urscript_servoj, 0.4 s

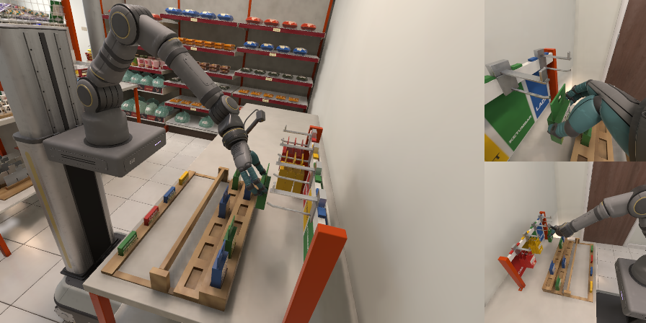R joints 12 32 6 97 92 -33 -11, 628 -165 1004, 70 0 -71, 0 -100 0, 45, tips 13 10 105, 18 67 105, 4 68 105. Torso joints 575. Base. Camera 650 -632 1313, -15 86 -48, 97 23 11
servoj([0.2150, 0.5672, 0.0963, 1.6879, 1.6009, -0.5826, -0.1949])
rq_move(112)
set_thumb([0.013, 0.010, 0.105])
set_index([0.018, 0.067, 0.105])
set_middle([0.004, 0.068, 0.105])
set_torso([0.575])
set_base([0.000, 0.000, 0.0000])

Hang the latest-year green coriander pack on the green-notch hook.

servoj([0.2109, 0.6546, 0.1157, 1.5544, 1.6607, -0.6086, -0.2740])
rq_move(159)
set_thumb([0.013, 0.020, 0.104])
set_index([0.018, 0.060, 0.104])
set_middle([0.004, 0.063, 0.104])
set_base([0.000, 0.000, -0.0004])
